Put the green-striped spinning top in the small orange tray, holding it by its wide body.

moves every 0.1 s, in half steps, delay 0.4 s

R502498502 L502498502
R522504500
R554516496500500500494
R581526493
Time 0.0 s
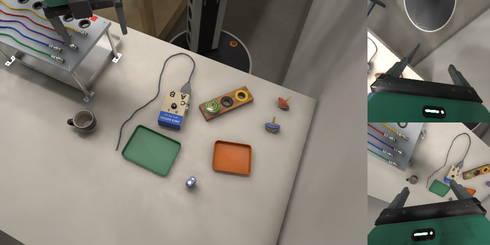C566 R452601349501600500597499524110e397565420 L575626416500600500597500525110e629497435

R594532489500500500493
R600536488
R602538488498500500493e549484436
R601540490
R600542490498500500493
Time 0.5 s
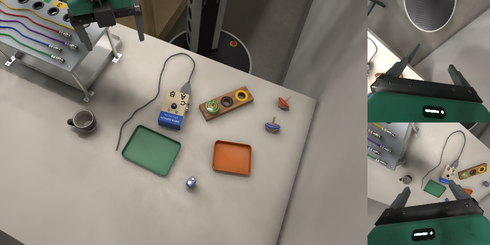C566 R467607347500600501597500524097e402564411 L575626416501600500597499525110e629497435

R598548490
R596552489500500498494 L502500502
R591556491
R587560490500500500495
R583568491e569520448
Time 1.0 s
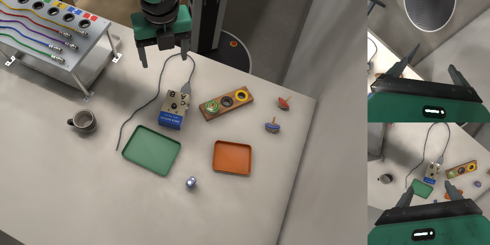C566 R493619343500600500597500523083e417562394 L575626416501600500597499525110e629497436

R577574492e568522454
R564580494e556532464
R549584497e546540472
R531574498498500498500e536534480
R514556501
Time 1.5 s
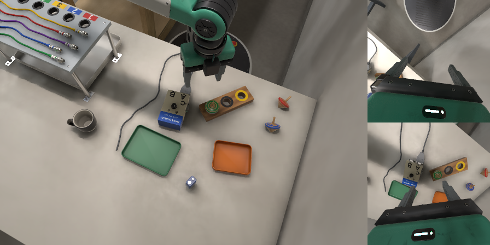C566 R516637339499600501597500523072e435566380 L575626416501600500597499525110e629497435

R504530501
R502510502
hold
hold
hold
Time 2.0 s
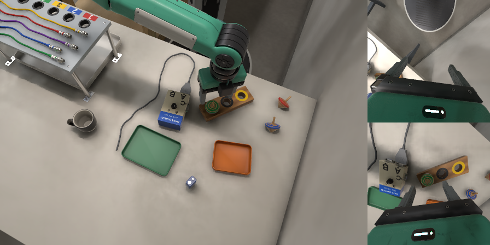C566 R523654338500600500597500523072e442573375 L575626416501600500597499525110e629497435

hold
hold
R501494504
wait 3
R498520500
R496540499500500500495
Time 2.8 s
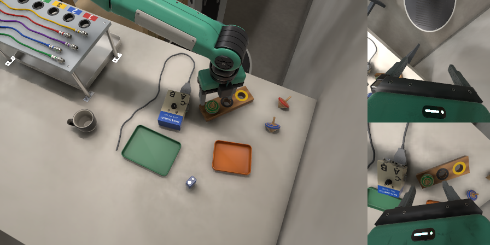C566 R523654339500600500597500523072e442574375 L575626416501600500597499525110e629497435

R496550499
R498544500498500500497
R500534502
R500520502
R500510502
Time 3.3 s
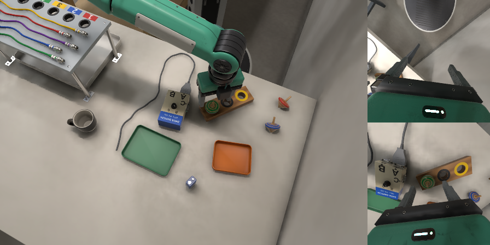C566 R523660338500600500597500523067e443577375 L575626416501600500597499525110e629497435

hold
hold
R502496502500500502460
R502496502500500502460
R502498502500500500460
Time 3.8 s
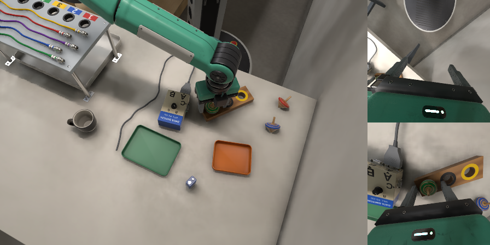C566 R522667338500600500597500524064e443580375 L575626416501600500597499525110e629497435

R502498502500500500490
R502498502500500500490
R502498502500500500490
hold
hold
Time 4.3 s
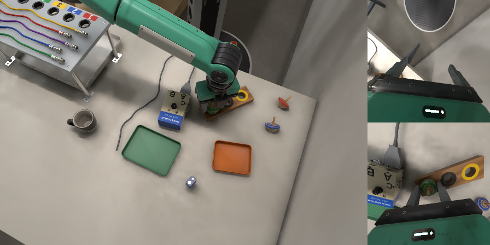C566 R522667338500600500597500524043e443580375 L575626416501600500597499525110e629497435

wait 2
R502478498
R506458489496500499500
R512444468490500498500
R518440444484500497500
R529448422479500494500e525478488
R533466411477500494500e538486483
R534484403477500494500
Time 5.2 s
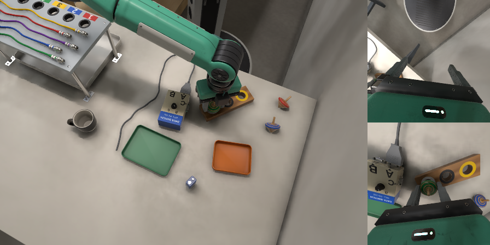C566 R523661336500600498597500524043e443577375 L575626416501600500597499525110e629497435

R534500403479500494500
R533516412478500496500
R528532426478500496500
R519536451485500495500
R508534477491500496500
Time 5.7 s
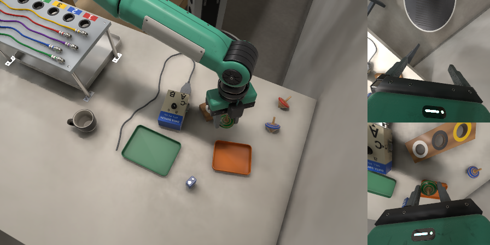C566 R529652316505598482597500523043e450574372 L575626416501600500597499525110e629497436

R503520494494500499500
hold
hold
hold
R498512500
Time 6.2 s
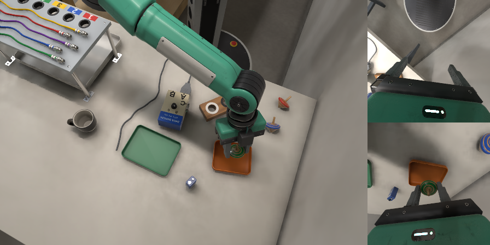C566 R535659299508594468597500523043e459580369 L575626416501600500597499525110e629497436

R496526497
R498530498
R500522500
R500516502
R501510504
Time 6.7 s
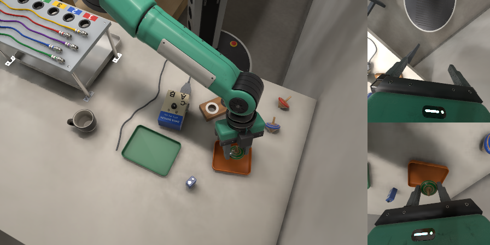C566 R535663298508594467597500523043e460582369 L575626416501600500597499525110e629497436

hold
hold
hold
R500498502500500500514
hold
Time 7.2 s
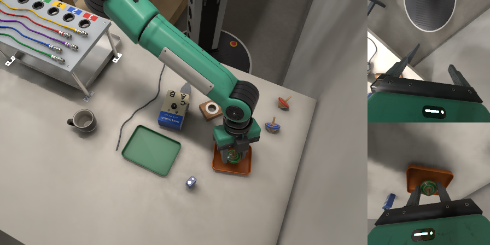C566 R535668298508594467597500524043e461585369 L575626416501600500597499525110e629497436

hold
hold
R502494502
R502478502
R502458502500498500516
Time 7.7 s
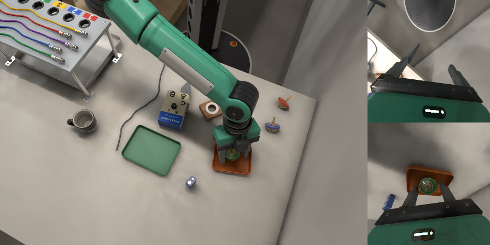C566 R535668298508594467597500524057e461585369 L575626416501600500597499525110e629497436

R501434506
R500418510500500500528
R501410514
R500414520500500502515e485456503
R500432520e489462504
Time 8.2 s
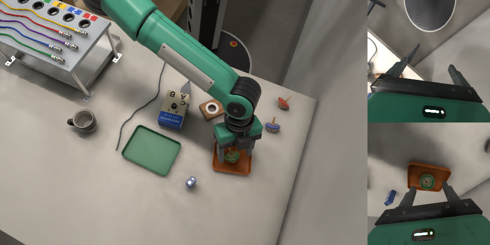C566 R535660298509594467597500524073e459581369 L575626416501600500597499525110e629497436

R501454518e493476503
R500480512e500492500
R501492506
hold
hold
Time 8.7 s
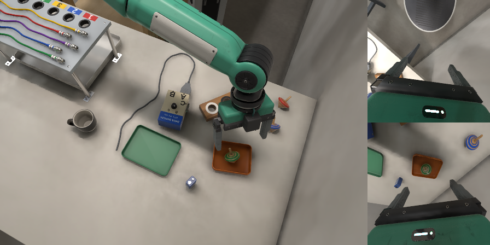C566 R535642302508594467597500524110e455572370 L575626417501600500597499525110e629497435

hold
hold
hold
hold
hold
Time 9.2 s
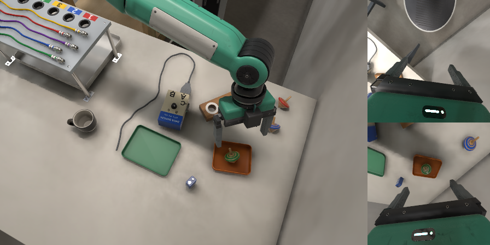C566 R535641303508594467597500524110e454570370 L575626416501600500597499525110e629497435

hold
hold
hold
hold
hold
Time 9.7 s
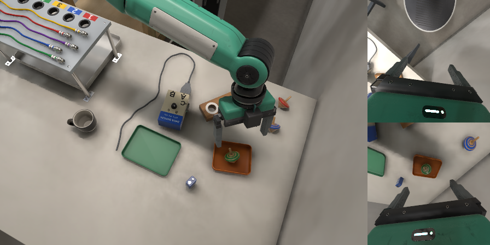C566 R535641303508594467597500524110e454570370 L575626416501600500597499525110e629497435

done
